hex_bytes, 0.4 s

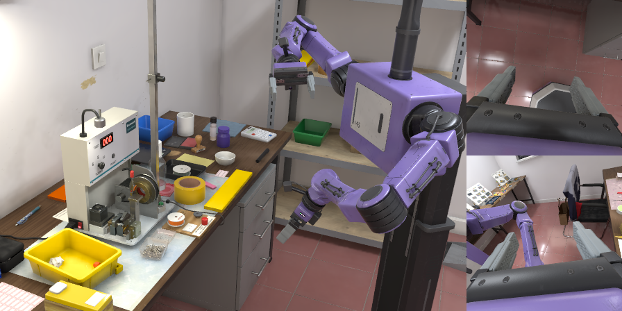R 185 479 1486, 3 30 -95, -100 10 0, 94. L 203 909 1468, -45 87 21, 42 0 91, 94. Base. Camera 1007, 2 41 91, 100 -4 0

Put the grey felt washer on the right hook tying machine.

80080080080080080000080380D8017F1805818000DBE763537
